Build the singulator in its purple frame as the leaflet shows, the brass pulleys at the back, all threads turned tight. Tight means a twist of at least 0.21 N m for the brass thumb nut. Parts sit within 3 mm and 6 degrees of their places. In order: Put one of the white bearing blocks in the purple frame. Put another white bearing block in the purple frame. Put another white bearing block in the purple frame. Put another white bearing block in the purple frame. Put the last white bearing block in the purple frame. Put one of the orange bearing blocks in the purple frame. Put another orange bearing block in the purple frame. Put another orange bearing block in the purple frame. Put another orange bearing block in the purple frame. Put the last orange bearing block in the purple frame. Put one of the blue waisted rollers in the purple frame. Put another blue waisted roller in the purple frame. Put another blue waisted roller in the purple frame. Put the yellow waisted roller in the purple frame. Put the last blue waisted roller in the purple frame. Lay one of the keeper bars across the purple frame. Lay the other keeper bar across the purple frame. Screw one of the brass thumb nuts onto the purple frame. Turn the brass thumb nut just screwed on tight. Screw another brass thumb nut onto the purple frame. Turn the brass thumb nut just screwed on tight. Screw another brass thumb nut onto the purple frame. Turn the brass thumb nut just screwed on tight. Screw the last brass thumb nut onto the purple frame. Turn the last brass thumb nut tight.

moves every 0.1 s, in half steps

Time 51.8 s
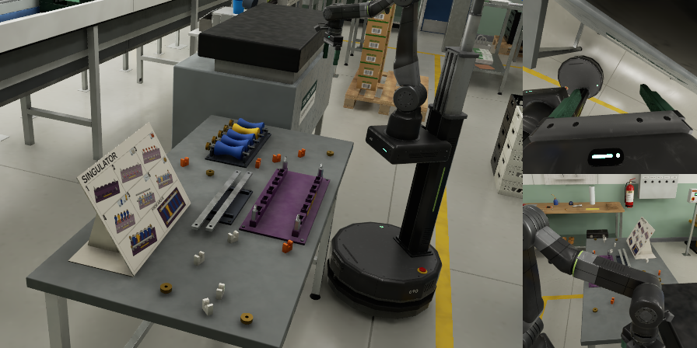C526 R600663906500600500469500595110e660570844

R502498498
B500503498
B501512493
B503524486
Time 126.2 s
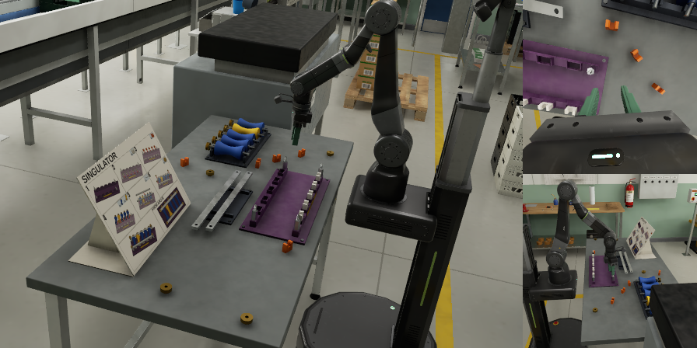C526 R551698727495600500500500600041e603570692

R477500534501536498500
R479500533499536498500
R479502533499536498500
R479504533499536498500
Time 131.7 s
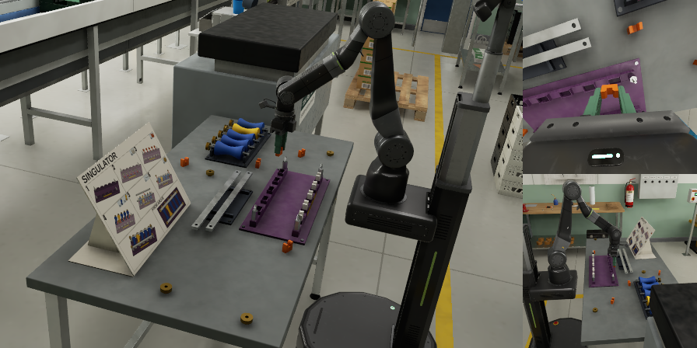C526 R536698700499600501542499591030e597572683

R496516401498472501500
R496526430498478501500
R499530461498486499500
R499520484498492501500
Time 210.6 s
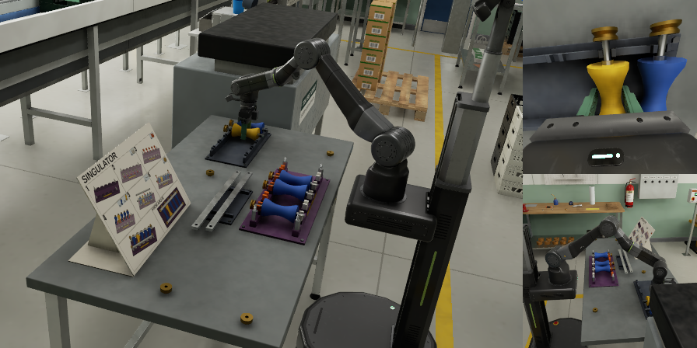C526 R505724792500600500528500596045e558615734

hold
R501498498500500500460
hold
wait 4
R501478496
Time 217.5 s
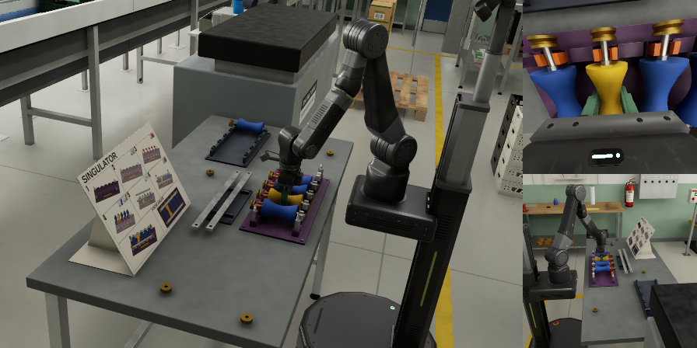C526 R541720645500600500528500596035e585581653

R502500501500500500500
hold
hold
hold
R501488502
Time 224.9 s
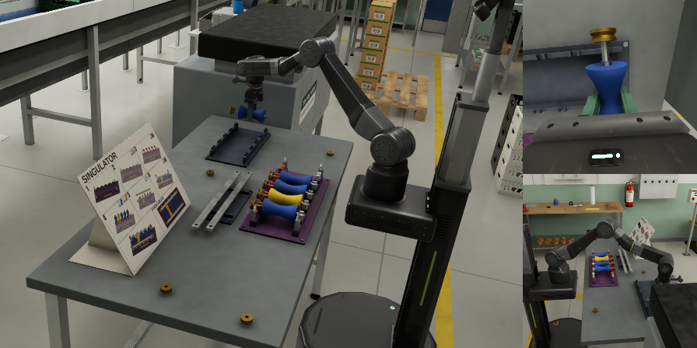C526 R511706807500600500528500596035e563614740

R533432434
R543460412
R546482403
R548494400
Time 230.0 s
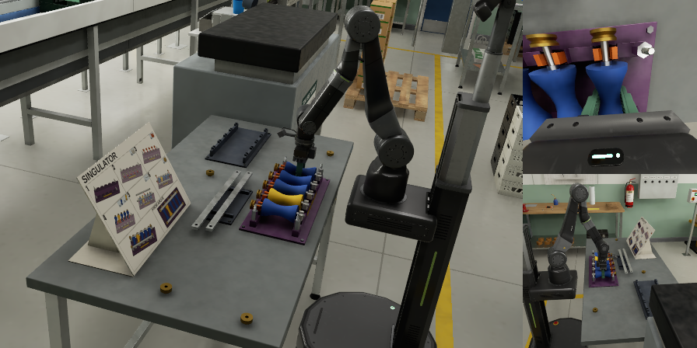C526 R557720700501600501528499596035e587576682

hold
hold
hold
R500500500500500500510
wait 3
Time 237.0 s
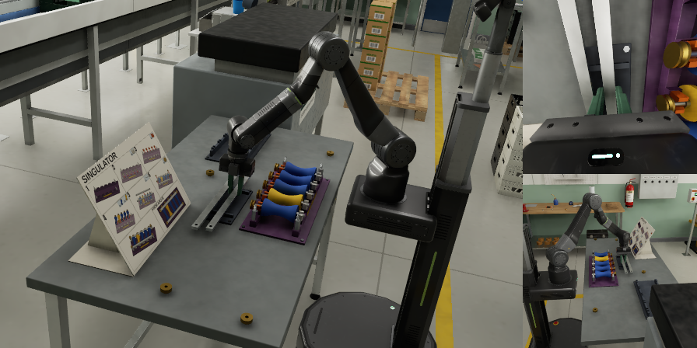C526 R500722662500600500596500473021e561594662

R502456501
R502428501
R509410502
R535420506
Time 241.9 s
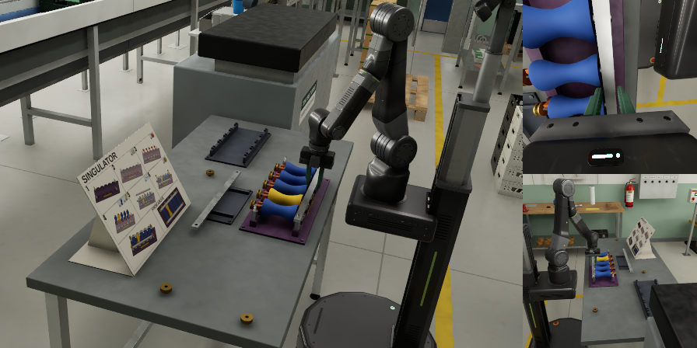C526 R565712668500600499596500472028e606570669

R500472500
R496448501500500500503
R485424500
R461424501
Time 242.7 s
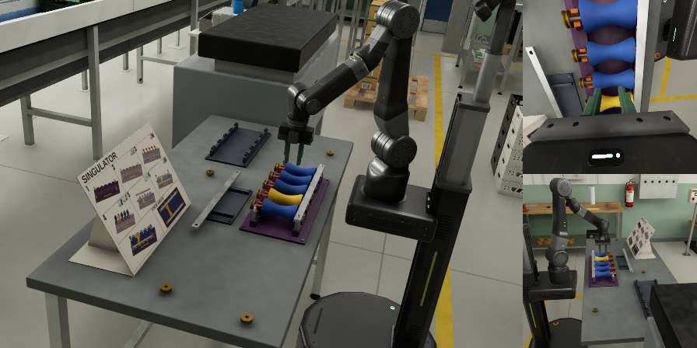C526 R542692668500600499596500472031e611568674

R398500501
R399500503
R398498501
R400498500
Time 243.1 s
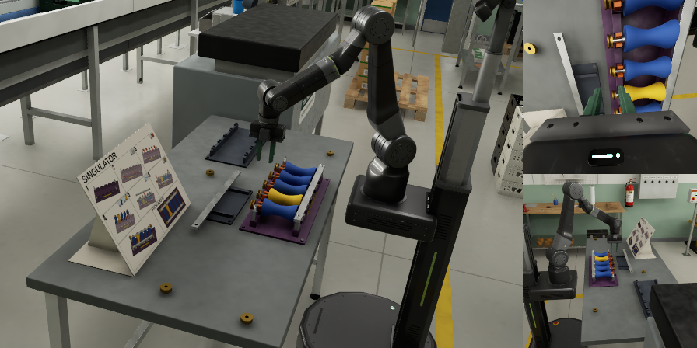C526 R519692667500600499596499472031e593574671

R400500500
R400500500
R402498500
R417498502
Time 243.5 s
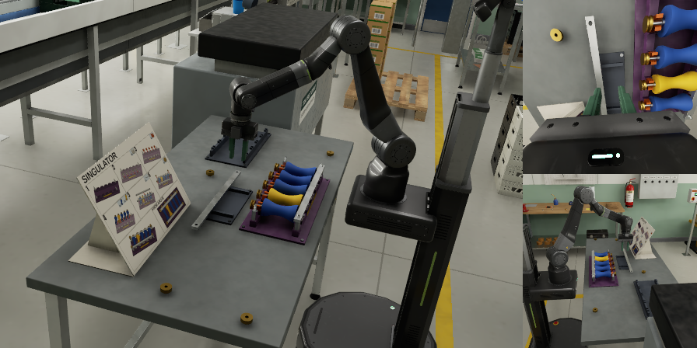C526 R497692667500600499596499472031e576582669

R440498501
R467498501501498502500
R488498501
hold
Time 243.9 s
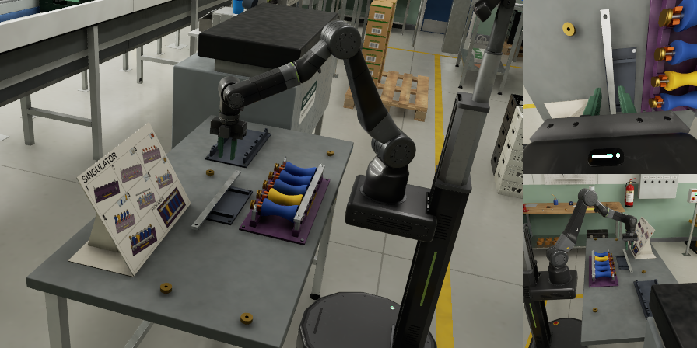C526 R490692667500600500596500473031e570586668

hold
hold
hold
hold
hold
R504498501
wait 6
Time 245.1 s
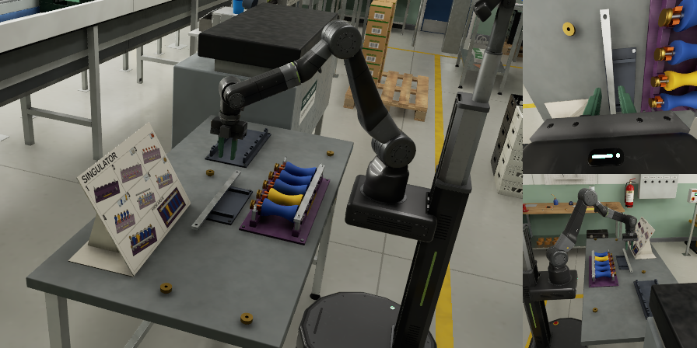C526 R490692667500600500596500473031e570586668

R501518498
R499544490
R497572482502502499500
R496592480
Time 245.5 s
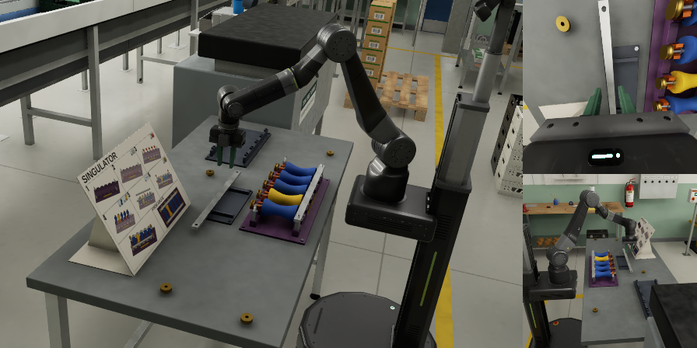C526 R490701665500600500596500472031e566590666

R497594484
R499582490
R501558496
R502536499
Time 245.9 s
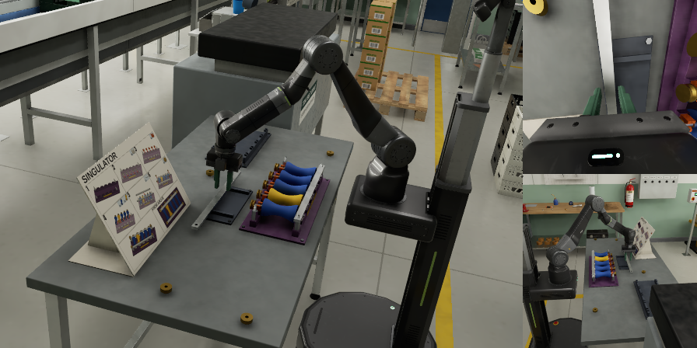C526 R489720662500600501596500472031e557598662

R502516501
hold
hold
R502496501500500500469
hold
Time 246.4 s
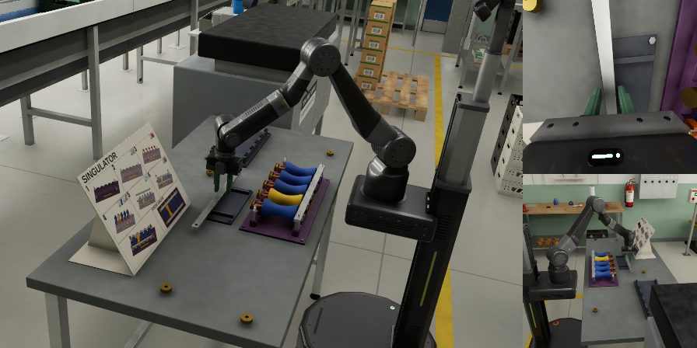C526 R489722663500600501596500472031e556599662

hold
hold
hold
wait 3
R502478499
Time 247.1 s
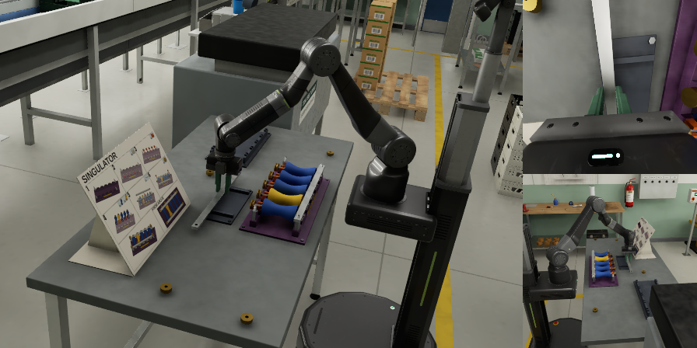C526 R489722663500600501596500472021e556599662

R502454499
R502422501
R510406505498500501500
R541420519
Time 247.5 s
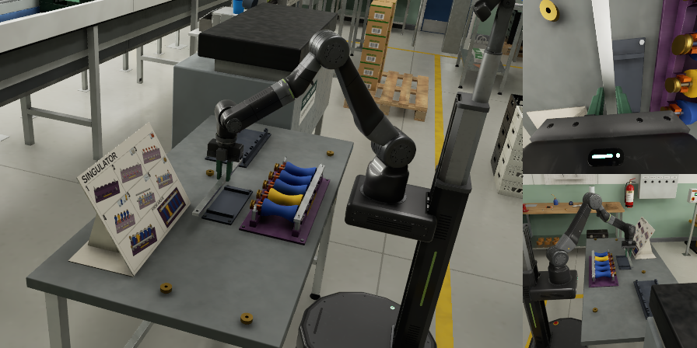C526 R489707663500600501596500472021e563592664

R575452536
R592476544
R597492546
R599498546
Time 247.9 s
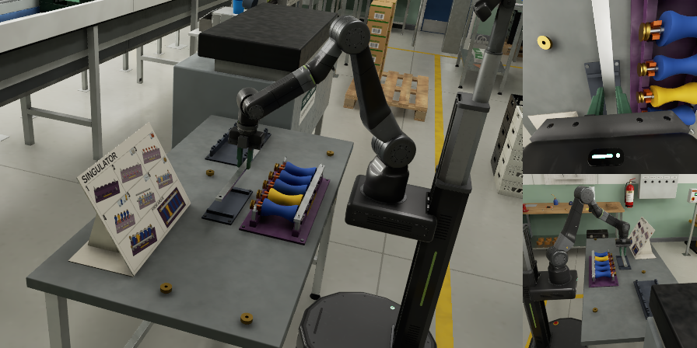C526 R508701671500600500596500472021e578581670

R595498545
R575498536
R550498523
R526498511
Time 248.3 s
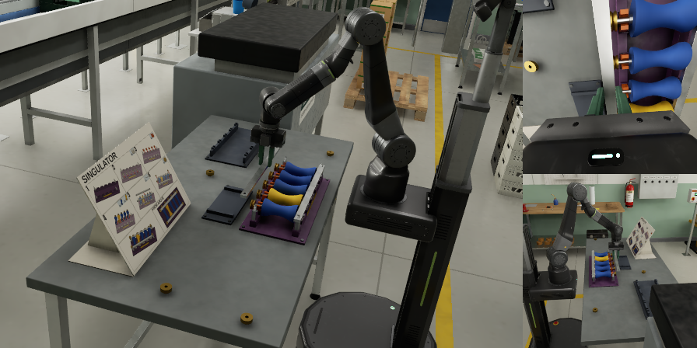C526 R524701679500600500596500472021e588575674

hold
hold
hold
hold
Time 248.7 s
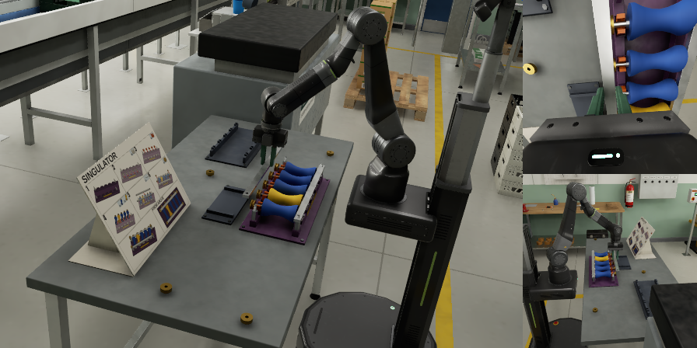C526 R525701680500600500596500472021e589575674

R519502494
R536508489
R538516489
R529524492
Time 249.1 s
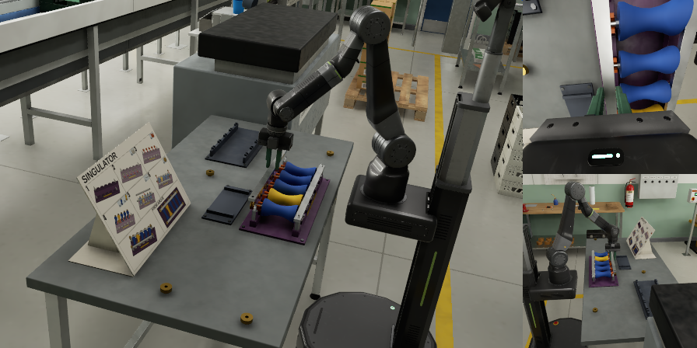C526 R531703678500600501596500472021e591574673

R514528498
R506528500
R502524499
R500520500
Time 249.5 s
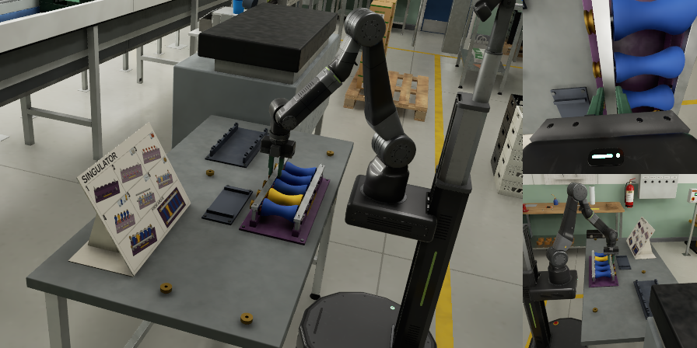C526 R532710677500600500596500472021e587576672

R502512501
hold
hold
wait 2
R502498499500500500510
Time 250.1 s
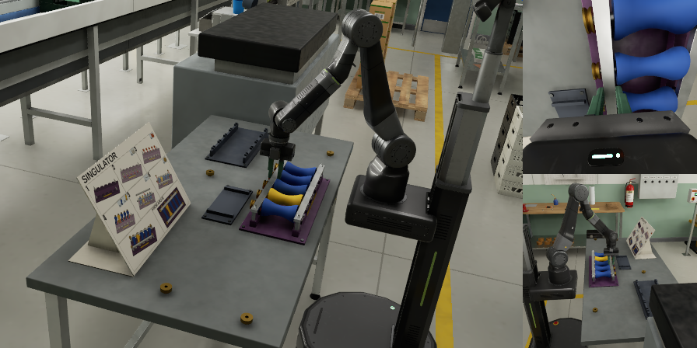C526 R533712677500600501596500472021e585577672

R502498499500500500507
hold
hold
hold
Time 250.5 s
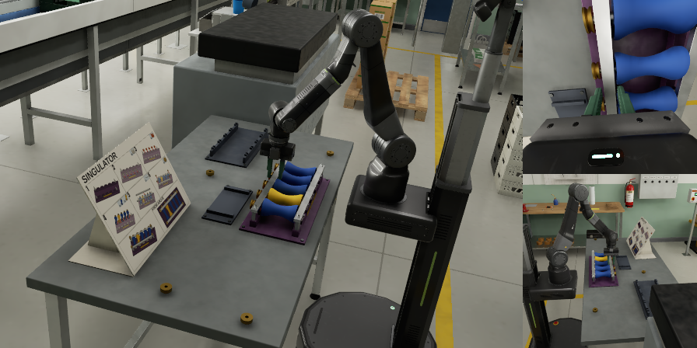C526 R533712677500600501596500472028e585577671

hold
R501490502
R501470502
R499452502500492500512
R491442505500480500500
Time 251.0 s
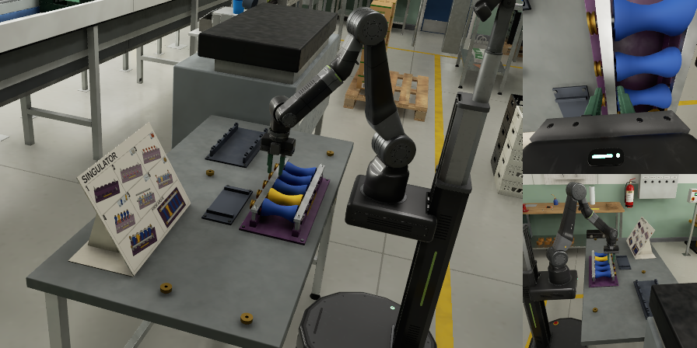C526 R532706678500600501597500474028e590575673

R478450511500472500500
R466468518500466500500
R456484521500464500500
R452494522500464500500
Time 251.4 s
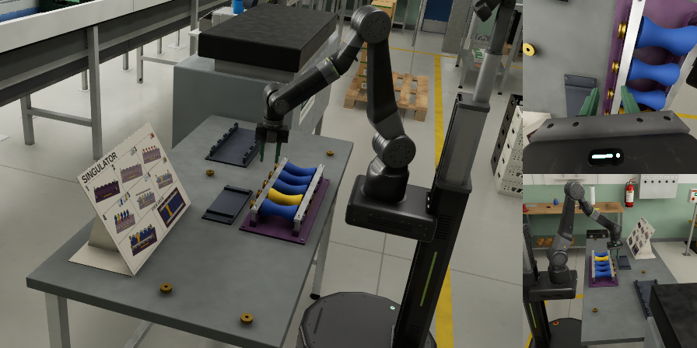C526 R525698681500600500600500499040e591574675

R452498522500464500500
R452500522500464500500
R453500524500466500500
R452500522501466502500
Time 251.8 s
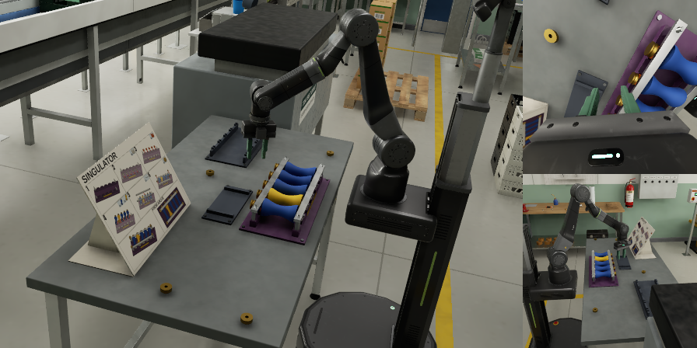C526 R515698685500600500597500523040e583578676

R452498522501464502500
R454498522500464500500
R455500524500466500500
R452498522501466502500
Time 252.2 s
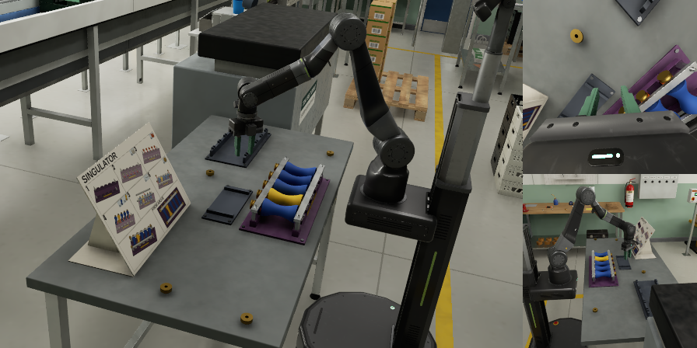C526 R503698691500600500586500552040e575582678

R454498522500464500500
R455498524500464500500
R453498524500464500500
R452500522501466502500
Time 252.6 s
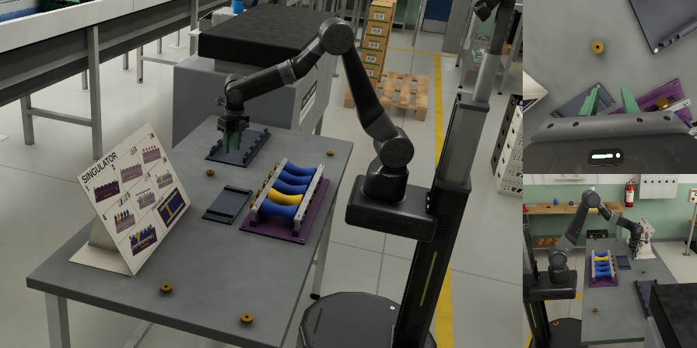C526 R492698696500600500568500573040e567587680

R454502522501466502500
R454504522500464500500
R454510522500464500500
R458518521500466500500
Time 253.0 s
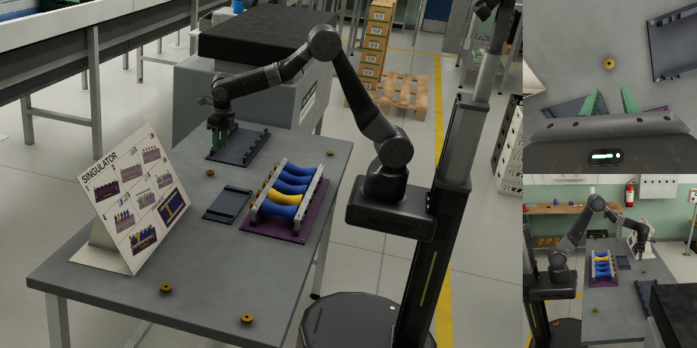C526 R481699701500600500545500589040e559594683

R465526517500466500500
R474538512501464502500
R486546508501464502500
R495548504500466500500
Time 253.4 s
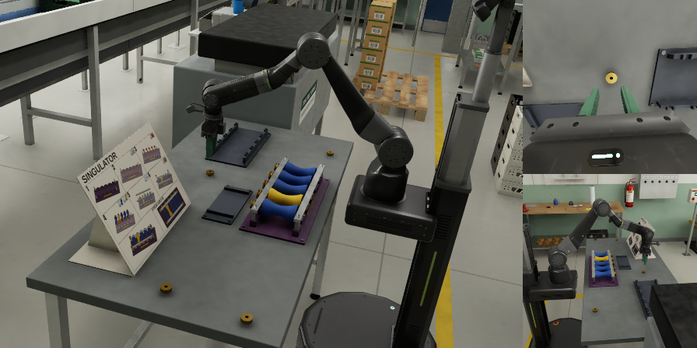C526 R475708704500600500520500598040e552601684

R500544500500470500500
R502534499501478502500
R502522501501488502500
R502508501
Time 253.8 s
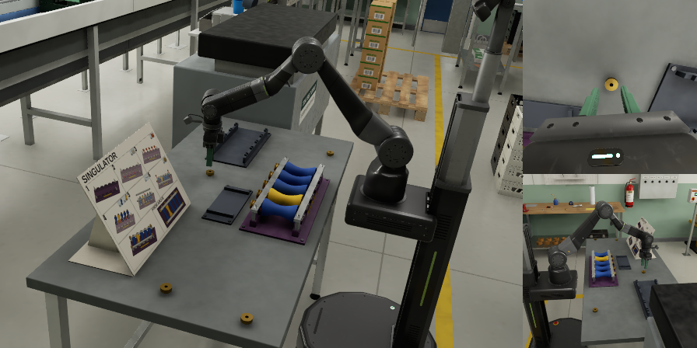C526 R474716704500600500502500600040e549604684

hold
R502498499500500500500
hold
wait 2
R505510503
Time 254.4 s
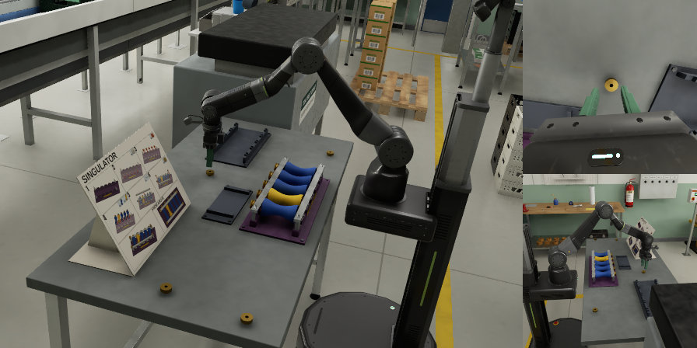C526 R474716704500600500502500600040e549604684

R506524505
R506534505
R505536503
R502528501
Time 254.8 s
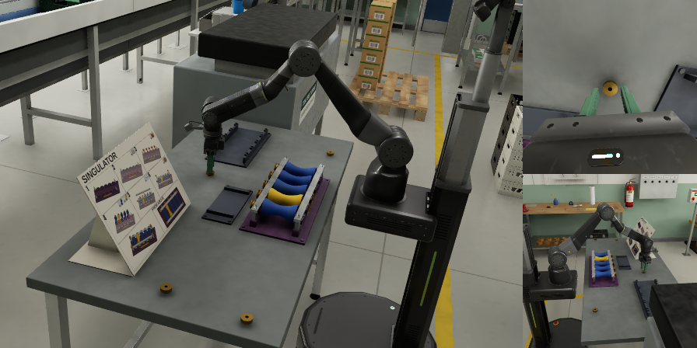C526 R475723704500600500502500600040e546607685

R502520499
R502510499
hold
hold
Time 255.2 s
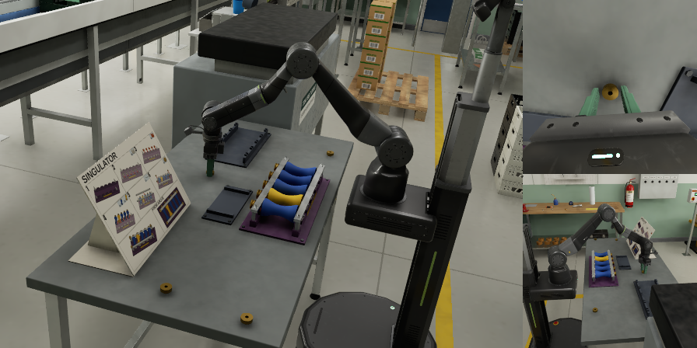C526 R475726704500600500502500600040e545609685

R502498501498500501460
hold
hold
hold
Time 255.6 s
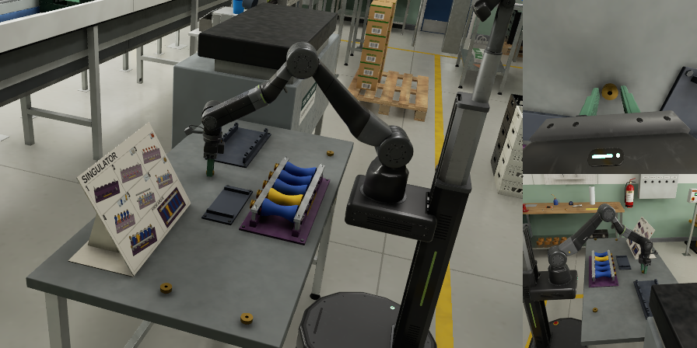C526 R475726704500600500502500600030e545609685

hold
hold
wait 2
R502480499
R502458499500498500500
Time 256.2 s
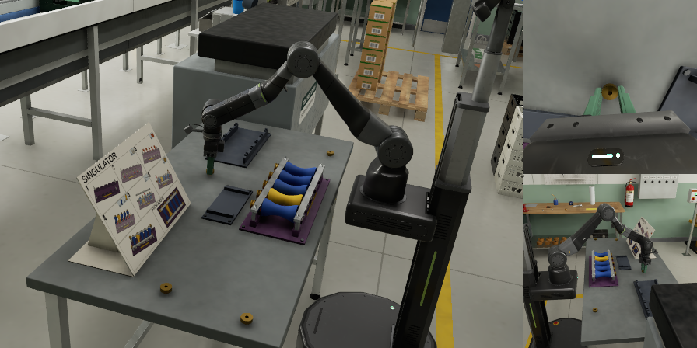C526 R475723704500600500502500600029e546608685

R502434499500488500500
R502418501500478500500
R507412502500470500500
R516418504499468498500
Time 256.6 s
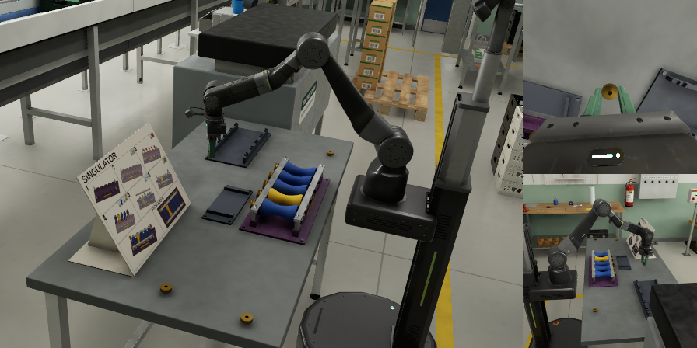C526 R476708705499600500487500599029e552600685

R537432506499466498500
R559446508500466500500
R574464511500466500500
R581480514502466499500
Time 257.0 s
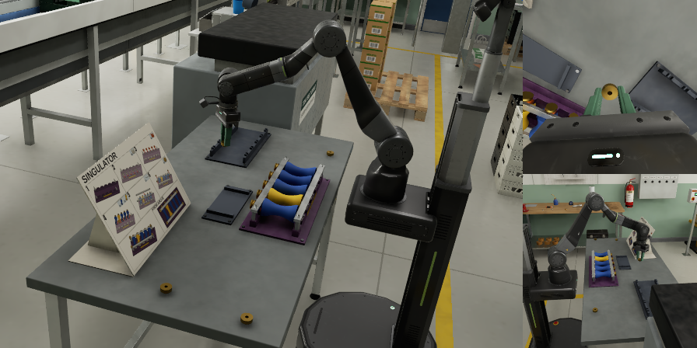C526 R487696706500600499461500592029e564590685

R583492513500466500500
R585496512500466500500
R585498512500466500500
R585498512500466500500
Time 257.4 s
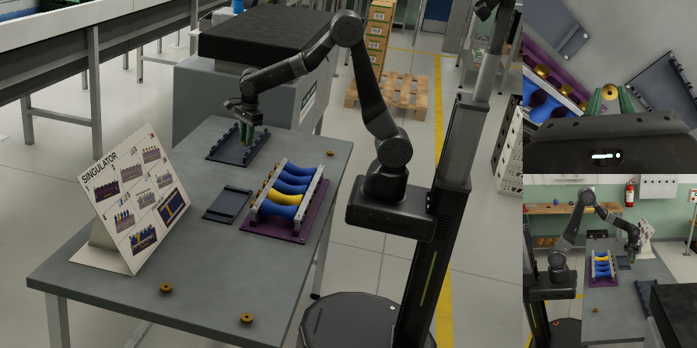C526 R508695710499600500436500577029e577581686

R585498512500466500500
R585498512501466498500
R583498513501466498500
R583498513500466500500
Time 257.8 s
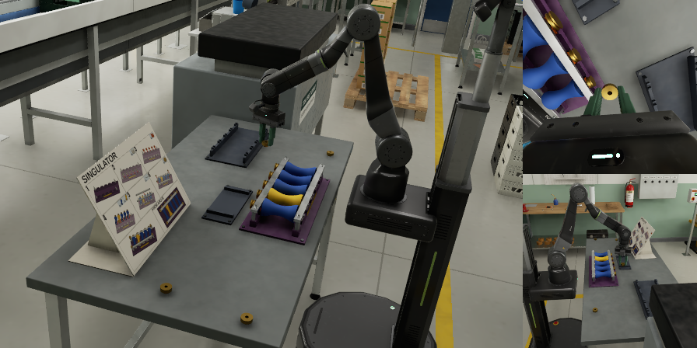C526 R526695713500600500418500557029e588575687

R583498511500468500500
R578498510500470500500
R563498509500476500500
R546498507500484500500
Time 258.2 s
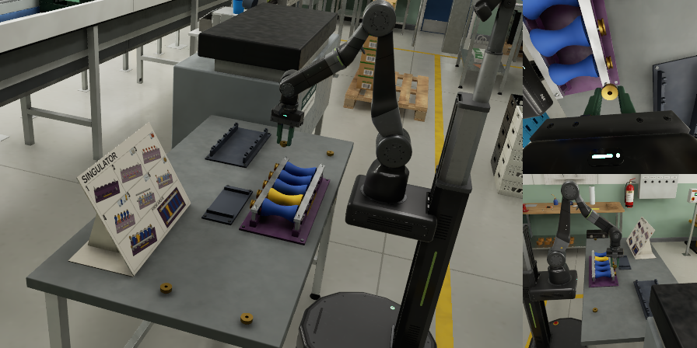C526 R541695715499600500408500539029e600571687

R524500503
hold
hold
hold
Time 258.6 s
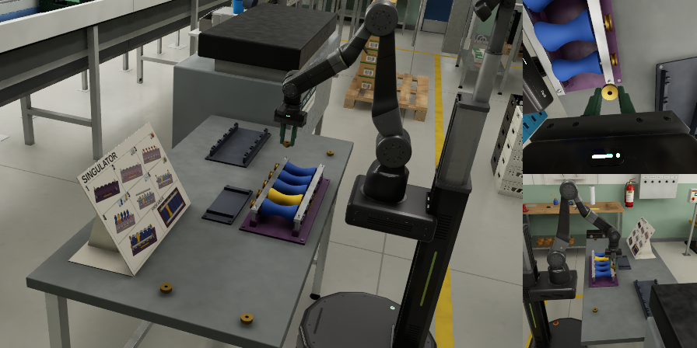C526 R543695715500600500407500537029e602571687

hold
R502498499500498500500
hold
R502510501
R503528503
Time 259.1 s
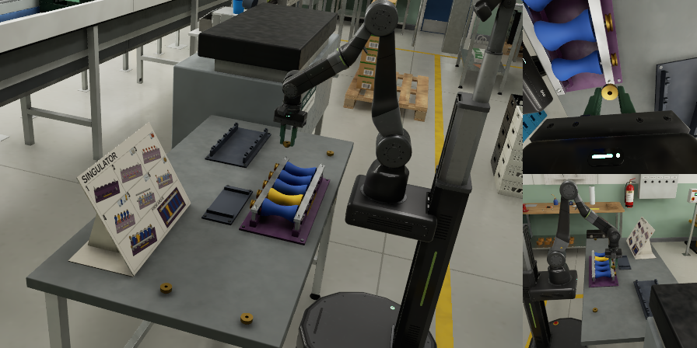C526 R543696715500600500407500536029e601571687

R503542503
R503544503
R503538503
R502526501
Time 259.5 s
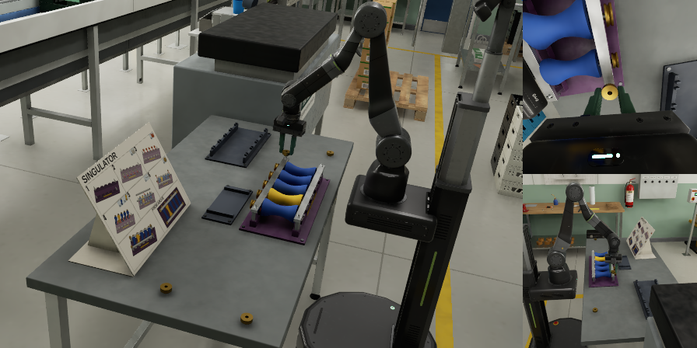C526 R544706716500600500407500536029e593573689

R502514499
hold
hold
hold
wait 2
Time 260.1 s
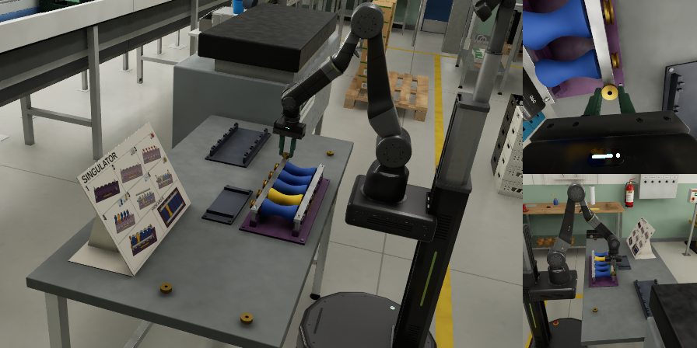C526 R544707716500600500407500537029e592574689

R502500499502544499500
R502500499502586499500
R500500500500600500500
R500500500500602500500
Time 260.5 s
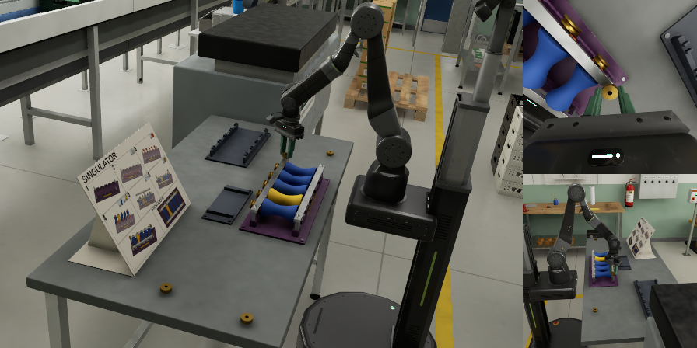C526 R544707716500600500445500584029e592574689

R500500500500602500500
R500500500501600502500
R500500500501600502500
R500500500500602500500
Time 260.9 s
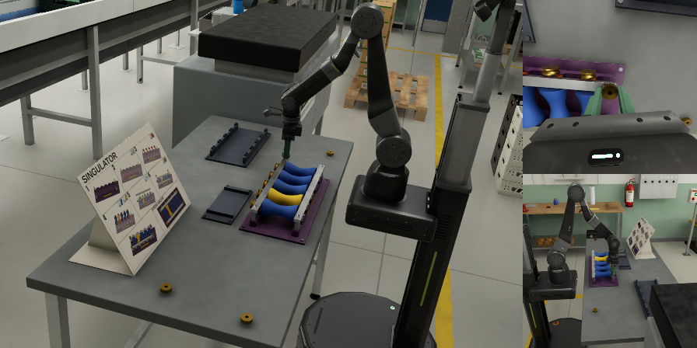C526 R544707716500600500510500599029e592574689

R500500500500602500500
R500500500500600500500
R500500500500600500500
R501500502502602499500
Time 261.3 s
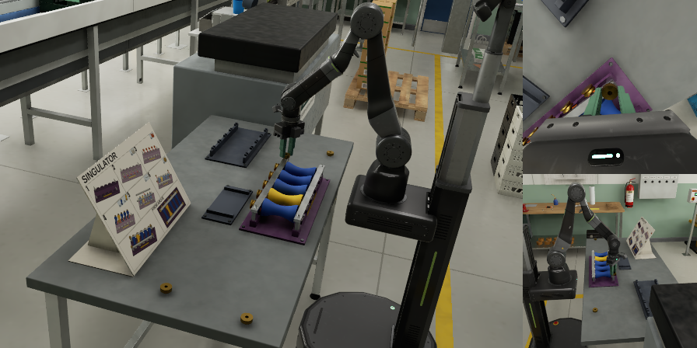C526 R544707716500600500583500556029e592574689

R501500502502602499500
R501500502500602500500
R501500502501600502500
R501500502502600501500
